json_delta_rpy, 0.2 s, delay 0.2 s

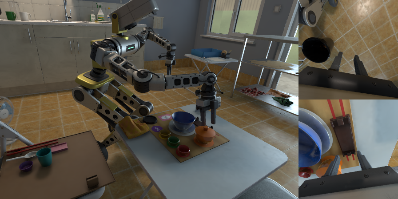R 628 -230 574, 19 -15 -97, 62 78 0, 52. L 265 399 597, 0 0 -100, 0 100 0, 36. Base. Camera 605 -1009 1012, -31 86 -41, 93 35 4

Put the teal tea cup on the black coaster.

{"right": {"position": {"x": -27.6, "y": -18.2, "z": 17.5}, "rotation": {"roll": 0.4, "pitch": 0.3, "yaw": 2.1}, "grip": 0.50}}
